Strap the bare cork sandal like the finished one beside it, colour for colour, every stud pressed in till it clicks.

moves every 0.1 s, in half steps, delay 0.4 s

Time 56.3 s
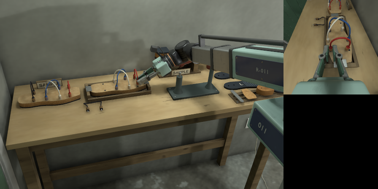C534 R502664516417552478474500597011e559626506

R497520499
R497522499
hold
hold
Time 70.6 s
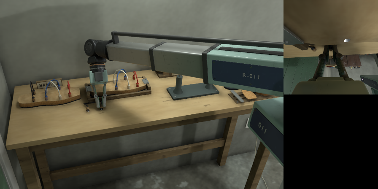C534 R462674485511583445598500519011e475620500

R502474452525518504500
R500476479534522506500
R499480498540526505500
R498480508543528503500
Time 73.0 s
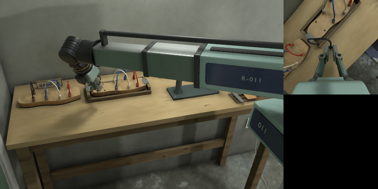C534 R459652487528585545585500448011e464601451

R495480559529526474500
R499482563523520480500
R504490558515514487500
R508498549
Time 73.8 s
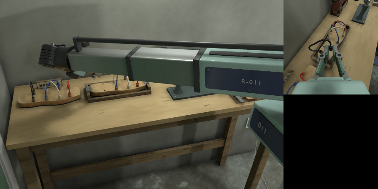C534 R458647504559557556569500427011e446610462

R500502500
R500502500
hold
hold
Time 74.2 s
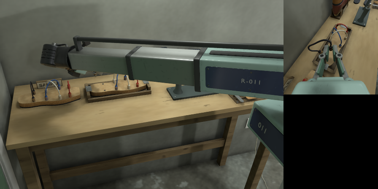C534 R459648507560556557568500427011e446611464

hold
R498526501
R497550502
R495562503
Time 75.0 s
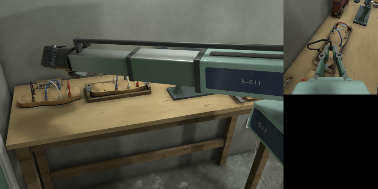C534 R458652507560556557569500427011e446616464

R510526490
R516518484
R520512479
R518508480
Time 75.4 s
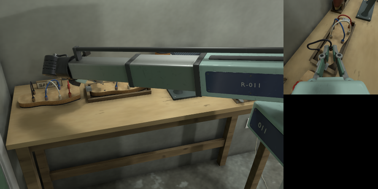C534 R458660507560556557569500427011e446623464

R514506485
R508506491
R504508495
R502512499
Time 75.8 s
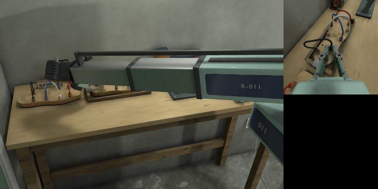C534 R460663505560556557569500427011e448625462

R500514500
R501516502
R501518502500500500500
R501520502
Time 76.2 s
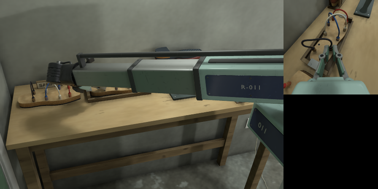C534 R462664503560556557569500427011e449626461

R501522502
R502522503
hold
hold
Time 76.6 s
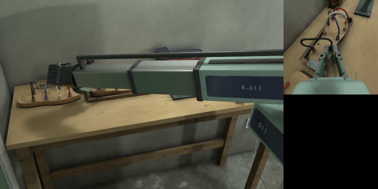C534 R462665503560555557569500427011e449627460

hold
R502516503
R504516502
hold
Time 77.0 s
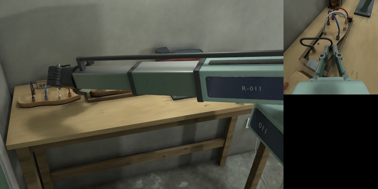C534 R462665503561555558569501427011e449628460

hold
R501508502
R500502500497500502512
R500500500
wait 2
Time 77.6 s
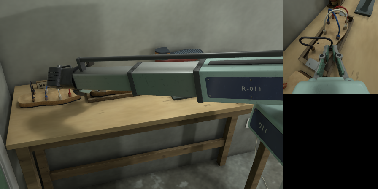C534 R462666503561555558569500427011e449629460

R497496499
R485486490499500503500
R468476481499498505504
R452468481493494516500
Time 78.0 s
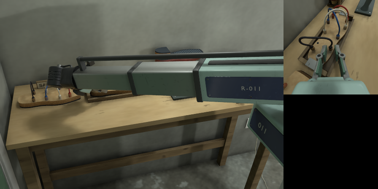C534 R462666503560556557569500427023e449628461

R441468490486488524503
R443476513481486532500
R448486530481486534500
R461498541484488528500
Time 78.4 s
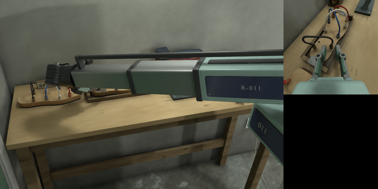C534 R458664501558558557569501428027e447624459

R475504540
R488506530
hold
R501502509
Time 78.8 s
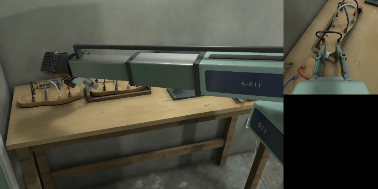C534 R450661504543572554574506433030e447615463

hold
hold
hold
hold
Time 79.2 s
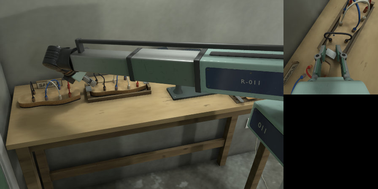C534 R448661508540575553575507434030e448614467

R508504509498500501500
R517506520496500500497
R524510530
R528512532496500500496
R525510527
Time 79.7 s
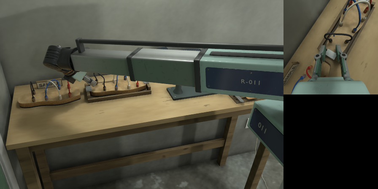C534 R449661509540575553575507434030e448614467

R519508521
R512506514
hold
hold
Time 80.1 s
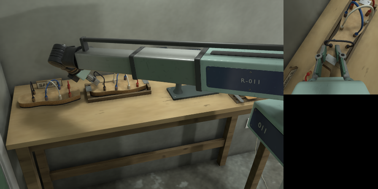C534 R453663513540576552575506434026e451615472

R500500500500500500474
hold
R500500500
hold
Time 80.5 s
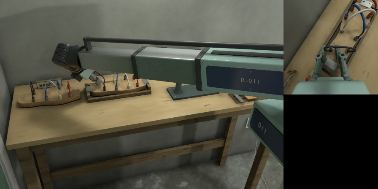C534 R454664515540576551575506434026e453616473

hold
hold
hold
hold
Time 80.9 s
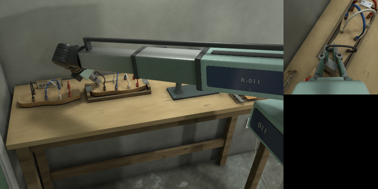C534 R454664515540576551575506434011e453615473

R511492503498504497500
R520486507496508493500
R529488511495512491500
R532494511495512491500
R527502510
hold
R510502506499502498500
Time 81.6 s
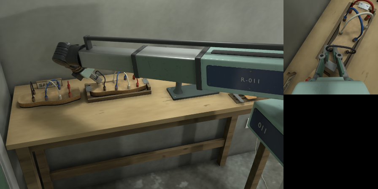C534 R456662516543576549573503431011e453614475

hold
hold
hold
hold
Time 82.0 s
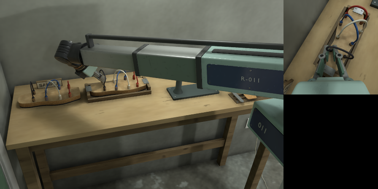C534 R460662517547575546570500429011e454615478

R500506500
R500510500
R500514500
R500514500
R500514500
R500512500
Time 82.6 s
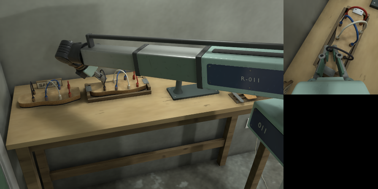C534 R460663517547575546570500429011e454615478

R498512501
hold
hold
R498510501
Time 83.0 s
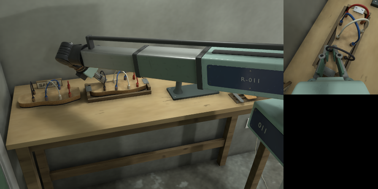C534 R460664517547575546570500429011e454617478

R500512500
R500518500
R500524500
R501524502
hold
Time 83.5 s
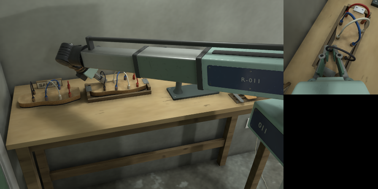C534 R460665517547575547570500429011e454617478

hold
R500508500
R499502498498500501512
R499500498
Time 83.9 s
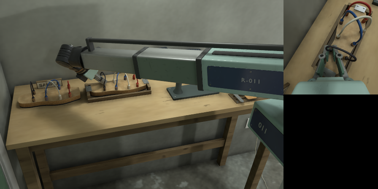C534 R460666517547575547570501429011e454619478

hold
hold
R497498499498500501500
R488488491497500502500
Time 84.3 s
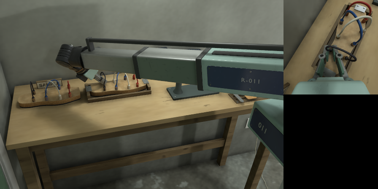C534 R460666517547575547570500429013e454618478

R475478477494500506500
R462462462492500509500
R451452452490500510520
R448446447488500511500
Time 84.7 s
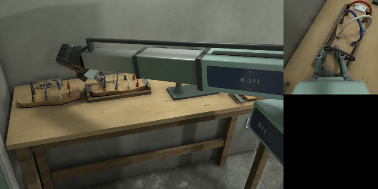C534 R460666517547576546570500429023e454618478

R447444448488500511540
R452448454488500511530
R461456460492500509523
R469466470494500506500
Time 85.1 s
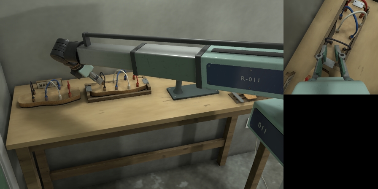C534 R453659511543580542570500429034e450610474

R477476476
R486484487
R494492494498500501500
hold
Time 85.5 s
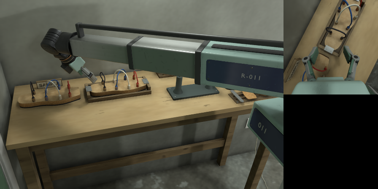C534 R446652504538584538570500429081e447601471

hold
R500500500
hold
hold
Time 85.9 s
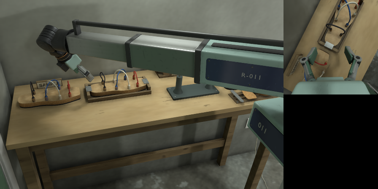C534 R445650502538585537570500429081e445599469

hold
hold
hold
hold
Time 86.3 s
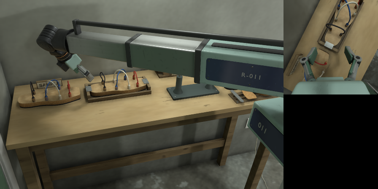C534 R445650502538585537570500429081e445599470

hold
hold
hold
hold
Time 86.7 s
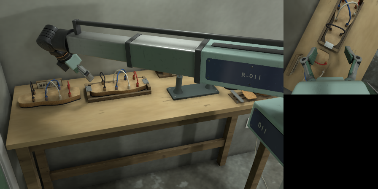C534 R445650502538585537570500429081e445599470

done
